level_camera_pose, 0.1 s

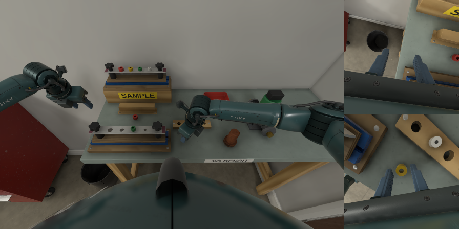R 62 527 337, -13 99 12, 64 -1 77, 36. L -378 433 429, -1 94 35, 100 2 0, 51. Base. Head 0 49. Camera 555, 0 75 66, 100 0 0
R515632334487599512564499577036 L406608357499594535600502500051 B500500500 E500500

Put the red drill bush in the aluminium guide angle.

R516626334 E501500
